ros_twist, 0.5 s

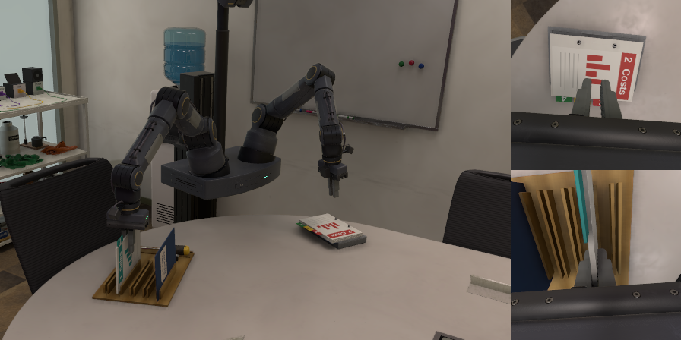R 299 -709 113, 0 0 -100, -83 -56 0, 5. L 529 30 171, 5 17 -98, 95 -30 0, 12. Base. Camera 1500 -1588 836, -61 73 -30, 76 65 5

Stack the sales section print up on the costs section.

right_twist: {linear: {x: 0.004, y: 0.006, z: 0.245}, angular: {x: 0.02, y: -0.01, z: 0.01}}
right_gripper: {position: 0.000}
left_twist: {linear: {x: 0.000, y: 0.000, z: 0.000}, angular: {x: 0.00, y: 0.00, z: 0.00}}
left_gripper: {position: 0.012}
cmd_vel: {linear: {x: 0.000, y: 0.000}, angular: {z: 0.000}}
